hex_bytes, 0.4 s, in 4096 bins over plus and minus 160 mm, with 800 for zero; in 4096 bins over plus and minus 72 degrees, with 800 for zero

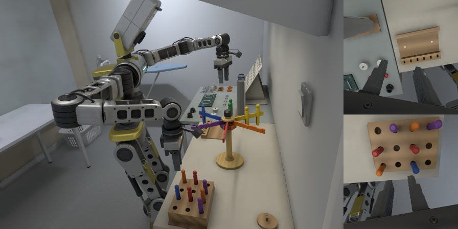R -41 462 622, 0 100 0, -17 0 -99, 25. L 241 345 1169, 1 100 0, -68 0 -73, 45. Base. Camera 628, -5 40 91, 99 13 0

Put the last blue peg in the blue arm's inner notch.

7AD9749CC8027FD8B9C5D800800800800800800981800800800
